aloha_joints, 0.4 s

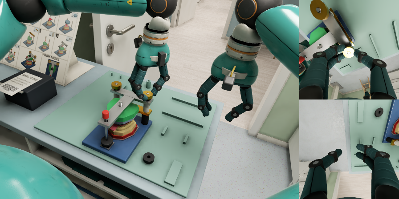R joints 123 80 -59 105 114 -111 -29, 453 -238 159, 0 1 -100, 1 100 1, 35, tips 0 -26 145, 12 26 147, -12 25 147. L joints 146 36 -86 79 -59 94 39, 470 -48 135, -3 2 -100, 82 -57 -3, 18, tips 0 19 145, 12 -17 146, -12 -16 146. Torso joints 371. Base. Camera 24 -224 467, 75 29 -60, 41 -91 8
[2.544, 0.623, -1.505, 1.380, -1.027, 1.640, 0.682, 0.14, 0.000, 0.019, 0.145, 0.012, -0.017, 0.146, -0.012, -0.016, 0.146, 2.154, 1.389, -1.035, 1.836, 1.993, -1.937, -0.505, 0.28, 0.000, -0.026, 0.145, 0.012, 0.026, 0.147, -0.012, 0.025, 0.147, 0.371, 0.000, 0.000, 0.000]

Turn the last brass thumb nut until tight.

[2.468, 0.613, -1.374, 1.398, -1.135, 1.715, -0.152, 0.03, 0.000, -0.007, 0.132, 0.012, 0.004, 0.137, -0.012, 0.003, 0.138, 2.153, 1.390, -1.036, 1.838, 1.993, -1.935, -0.505, 0.28, 0.000, -0.026, 0.146, 0.012, 0.026, 0.147, -0.012, 0.024, 0.146, 0.372, 0.000, 0.000, 0.000]
